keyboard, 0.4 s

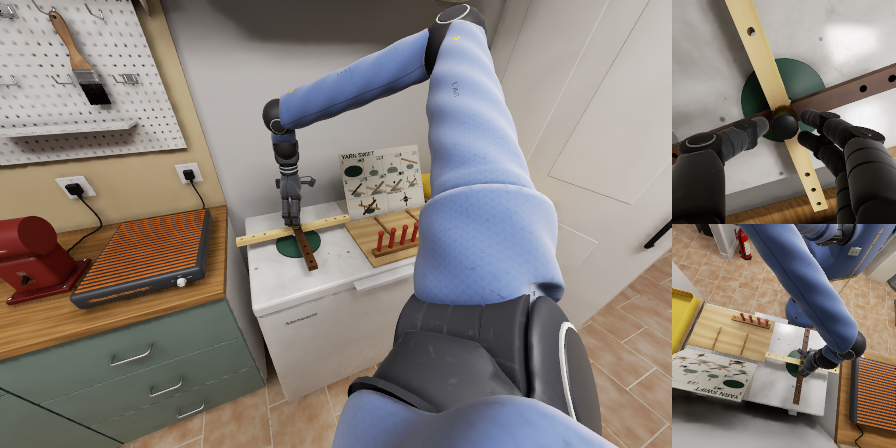R -153 467 699, 1 100 -1, -5 -1 -100, 37, tips 0 -31 177, 15 29 178, -15 29 178. Base. Head -49 35. Camera 589, 0 58 81, 100 0 0

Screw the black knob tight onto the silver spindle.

> s1 q43 x1
